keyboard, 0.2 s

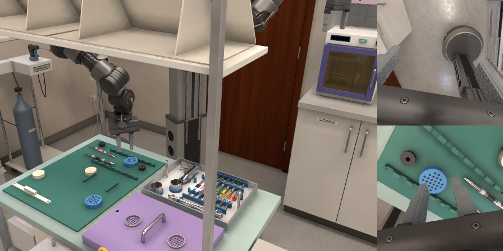R -238 659 1169, 0 100 0, -94 0 -34, 35. L 631 251 1521, 0 100 0, -83 0 -56, 110. Base. Camera 760, 1 43 90, 100 -1 0

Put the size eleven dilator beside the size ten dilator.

R> a38 f1 w30 q9
